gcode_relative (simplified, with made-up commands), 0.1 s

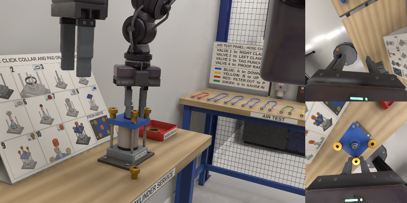R 447 -31 144, -1 0 -100, -68 -73 1, 23. L 378 277 292, 0 0 -100, 88 -48 0, 62. Base. Camera 26 678 358, 45 -87 -21, -88 -48 8

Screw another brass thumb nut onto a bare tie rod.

T1 G91 G1 X0.6 Y-0.4 Z-0.3 A0.0 B-0.1 C-11.8 S0.5
